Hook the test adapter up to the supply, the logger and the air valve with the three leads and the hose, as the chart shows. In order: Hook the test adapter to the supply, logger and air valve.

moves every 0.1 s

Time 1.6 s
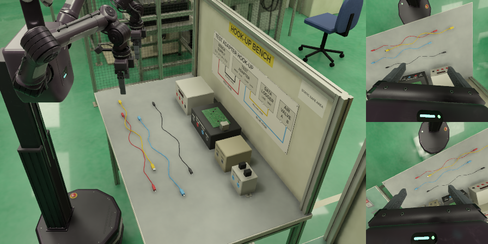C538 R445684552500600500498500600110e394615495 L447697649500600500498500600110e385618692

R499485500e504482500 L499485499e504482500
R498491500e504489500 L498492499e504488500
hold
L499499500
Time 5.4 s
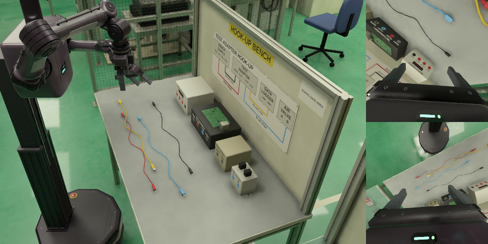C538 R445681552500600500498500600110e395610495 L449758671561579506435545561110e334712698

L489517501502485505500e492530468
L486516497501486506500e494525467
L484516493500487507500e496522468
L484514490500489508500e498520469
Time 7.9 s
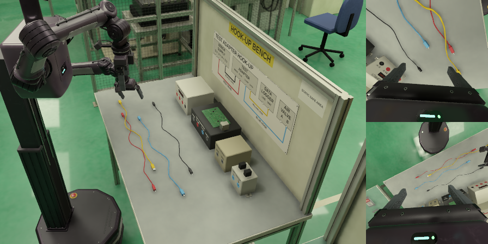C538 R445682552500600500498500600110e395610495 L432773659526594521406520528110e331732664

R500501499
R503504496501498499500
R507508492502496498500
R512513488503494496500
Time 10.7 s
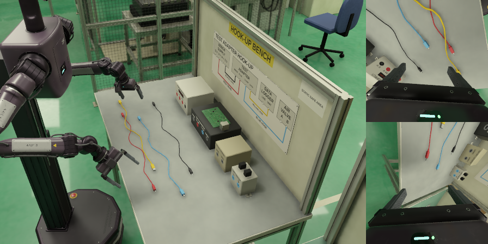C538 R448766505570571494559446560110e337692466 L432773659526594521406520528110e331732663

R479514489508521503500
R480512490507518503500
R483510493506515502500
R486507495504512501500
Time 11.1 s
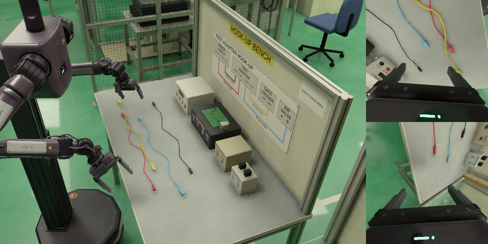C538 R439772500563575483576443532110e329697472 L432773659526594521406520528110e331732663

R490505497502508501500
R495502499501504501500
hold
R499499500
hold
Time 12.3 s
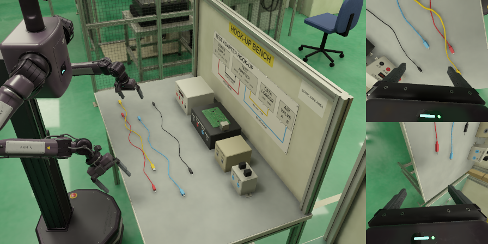C538 R437773499562576481578444527110e327698473 L432773659526594521406520528110e331732663

R499499501
hold
B503499502
B510496507
B519493514
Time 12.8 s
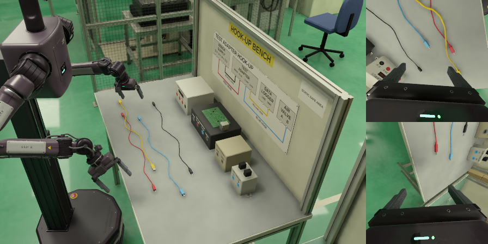C538 R439773500562576481578443528110e330699473 L432773660526594521406520527110e332732663

B528489522
L504501499500500501500 B537486528
B545484533
B550482536
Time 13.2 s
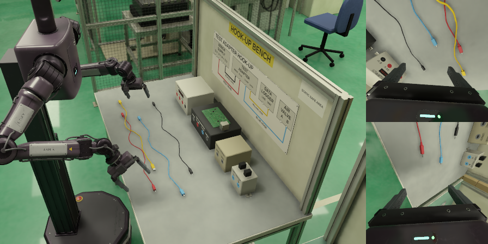C538 R458773502563576485576443533110e355699467 L440773661525594522404520521110e342733656

B553481539
B555480541
B556480542
B554481541
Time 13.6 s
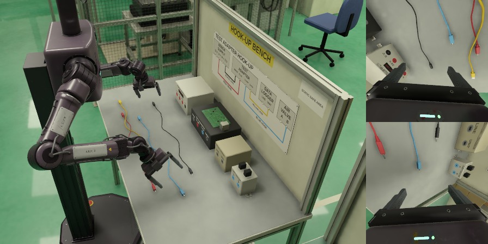C538 R496773510564576494571444543110e394699462 L457773666521594526402520507110e358732648

B551482539
B547484535
B540486530
B532488524
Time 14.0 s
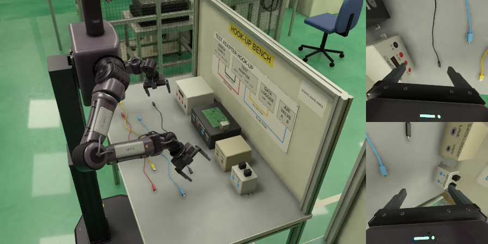C538 R523773520565576500566444550110e429698462 L469773671518594528402519498110e372732643

B524490518
B515494511
hold
hold
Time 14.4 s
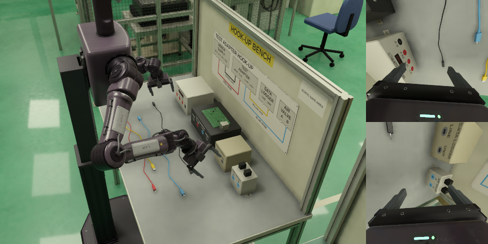C538 R535773526564576504564444553110e440698463 L474773674517594528402519493110e377732641

hold
hold
hold
hold
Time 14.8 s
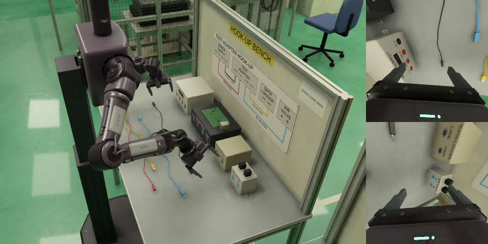C538 R533773526565576503563444553110e440699463 L472773674517594528402520493110e377732642

hold
hold
hold
hold
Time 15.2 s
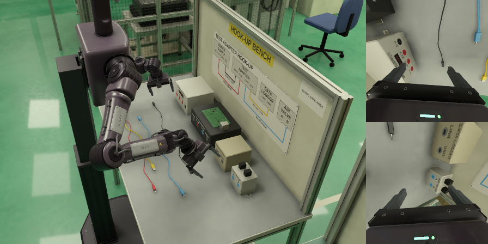C538 R534773526565576503564444553110e440698463 L473773674517594528402520493110e377732642

R497500503499500501460 L498501502500499500460
R494503507499501503460 L496503504500498501460
R490506513498503506460 L493506506499497502460
R485508519497503508460 L490508509498496503500
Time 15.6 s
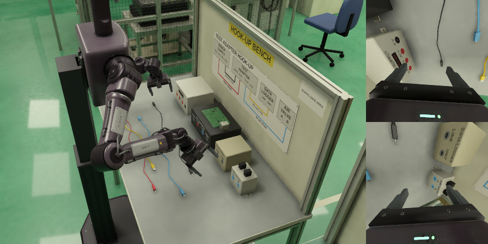C538 R532775528561579501567448552093e441702465 L472775675515595528402518490096e377733641

R481509524496504510460 L488510511498495503460
R478511526495505512460 L487511512498494504460
R478511528496505513465 L486512513498493504460
R478512528497505514500 L486512513498493504460
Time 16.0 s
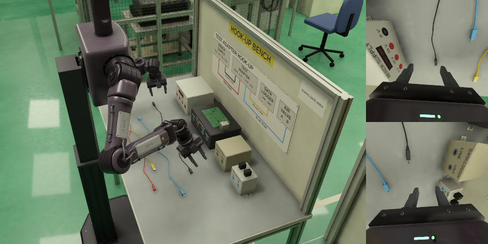C538 R524779538548587492577462551042e444714474 L467779679508596526402513482070e379734637

R478512528497505514500 L486511514498493504460
R478511527497506513500 L487511513498493504468
R481511523498506513500 L488511511498494504500
R484512519498506513500 L490511509498494503500
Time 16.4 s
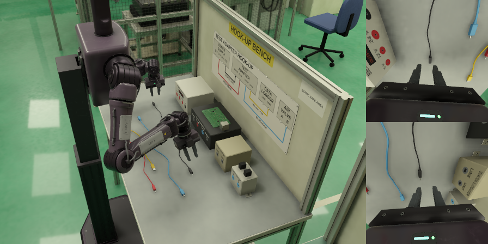C538 R515784550529594485587481545029e443727489 L462784685499597523404506472030e382735635

R490515511499506512500 L492515508498494503500
R495519504499505510500 L494519506498494503500
R497517499499503508500 L496516504499496502500
R499511498500502505500 L498511502500498501500
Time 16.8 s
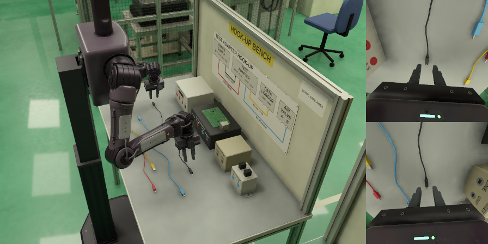C538 R512792554510598480592499538029e441734502 L459792689493598519407500463030e384735636

R499506498 L499506501
hold
hold
L499499499
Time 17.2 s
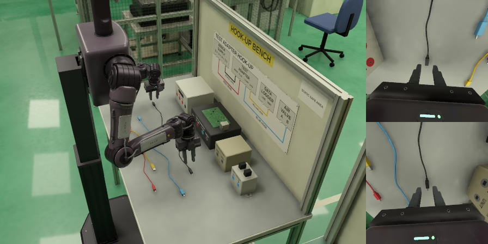C538 R511794553508598481593500537029e441734503 L458794689492598520407500462030e383735637

hold
hold
R500500499
R501500498
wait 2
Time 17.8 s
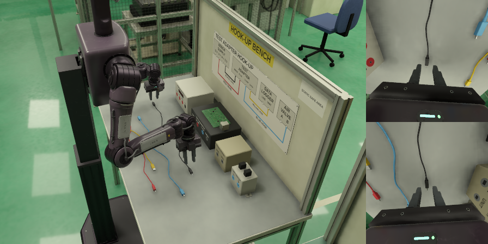C538 R512794553508598481593500537029e441734503 L458794689492598520407500462030e383735637

hold
R499505498 L499505500500501500500
R499511497500499500500 L499511501
R499517496500498500500 L498517502499502500500
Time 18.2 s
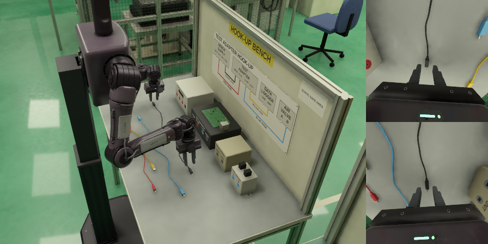C538 R512796553508598481593500538029e441734503 L458796689492598520407500463030e383735639

R500521495 L498520502499503500500
R501520495500499500500 L498519502
R501516496 L499516503
R500511497 L499511502
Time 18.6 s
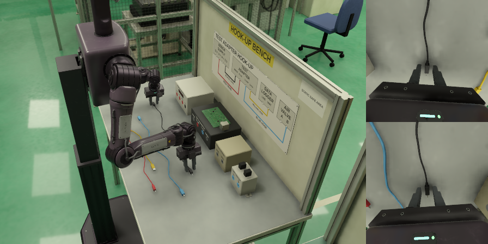C538 R513805551508598481592500540029e441734503 L458805691492598519406499466030e383735642

R500506499 L499505501
R499502499 L499502500
L499500499
hold
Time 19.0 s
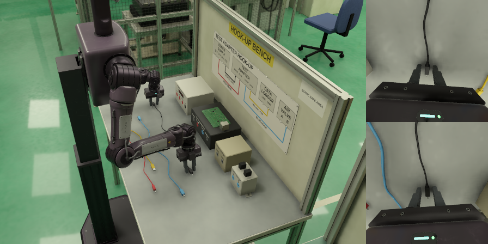C538 R513807550508598481592500540029e442734503 L458806691493598519406500466030e383734642

R499500500500500499471 L499499499500500500471
hold
hold
R500499499
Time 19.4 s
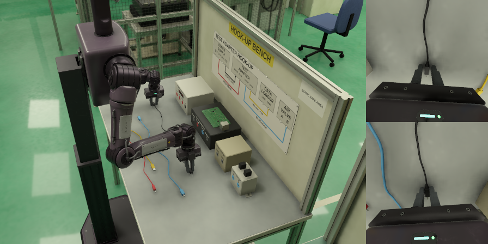C538 R513807551509598481592500540013e442734502 L458806691493598519406499466023e383734642

hold
hold
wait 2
R499494500500498500500 L499494499500502499500
R498487502500495500500 L500487497500504499500
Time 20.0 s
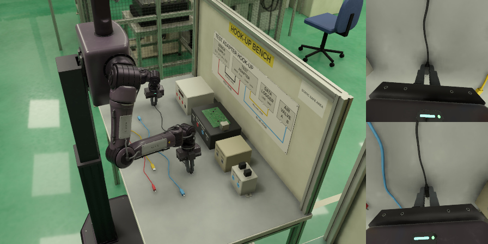C538 R513806551509598481591500541011e442734502 L458806691493598519406500467011e382734642

R497476504500491500500 L501476494500508500500
R496467507500488500500 L502466492500513500500
R496464514500485500500 L504464491500516500500
R496467521500483501500e502504509 L506468491501517501500
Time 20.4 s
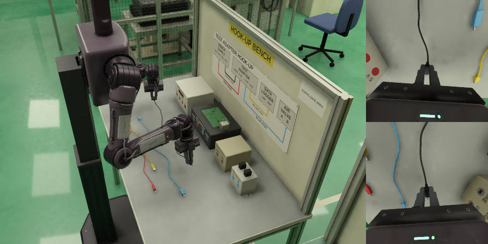C538 R511793555512598483583499556011e440733500 L459793688497598520401501484011e382735635

R497477530500482501500e509506513 L510478493501518501500
R497487538500482500500e516507514 L512488494500518500500
R496495543500482500500 L513496495499518500500
R496498545500482500500 L514499494499518500500
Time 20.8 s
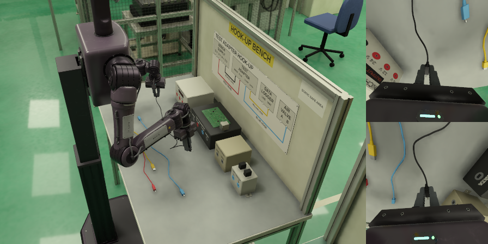C538 R510786570516598486564500577011e447736506 L464786685502598520401500512011e386736633

R496499545500482500500 L514499494500518500500
R496500544501482500500 L513499494500518500500
R496500545501482500500 L513499494500518499500
R496499545501482500500 L514499494500518499500
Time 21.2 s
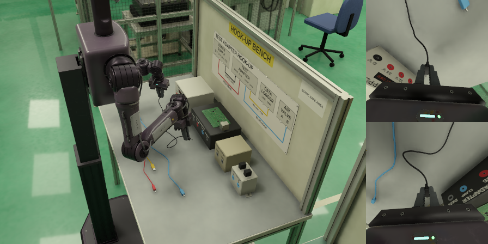C538 R508786588519598491544500590011e456738516 L470786683507598519406500535011e389737634

R496499545501482500500 L514500494500518500500e514503504
R496499545501482500500 L514500494500518500500e516503504
R497499545500482500500 L514499494500518500500
R496499544500482500500 L514499493500518500500
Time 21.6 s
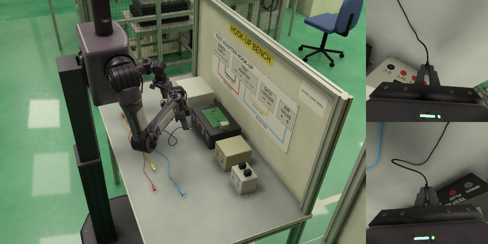C538 R507786611521598497514500599011e463738529 L477786681513598516422500563011e394738635

R496499544501482500500 L514499493500518500500
R496500543501482500500 L513499493500519500500
R497501537501481500500 L513499493500518500500
R499504529501482500500 L513499494500518500500
